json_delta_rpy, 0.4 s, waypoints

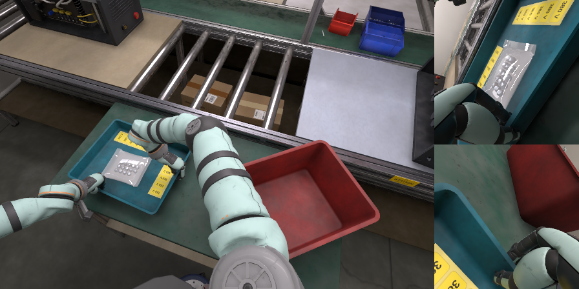R 476 -225 28, -10 11 -99, -75 -66 0, 0, tips 12 35 104, 18 44 105, 1 44 105. L 536 30 29, 18 16 -97, -66 75 0, 0, tips 13 -34 105, 18 -43 106, 1 -43 104. Camera 93 -184 774, 49 -25 -84, -43 -90 2

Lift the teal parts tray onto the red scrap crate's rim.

{"right": {"position": {"x": 25.5, "y": -26.9, "z": 0.1}, "rotation": {"roll": -0.2, "pitch": -0.1, "yaw": 17.1}, "thumb": {"thumb_x": 5.4, "thumb_y": 29.2, "thumb_z": -16.9}, "index": {"index_x": -2.0, "index_y": -19.5, "index_z": -10.7}, "middle": {"middle_x": 4.0, "middle_y": -12.1, "middle_z": -6.7}}, "left": {"position": {"x": -53.9, "y": -20.4, "z": -0.6}, "rotation": {"roll": 0.1, "pitch": -0.2, "yaw": 17.4}, "thumb": {"thumb_x": 4.6, "thumb_y": -32.0, "thumb_z": -18.5}, "index": {"index_x": -2.9, "index_y": 24.3, "index_z": -12.8}, "middle": {"middle_x": 3.0, "middle_y": 8.1, "middle_z": -5.0}}}
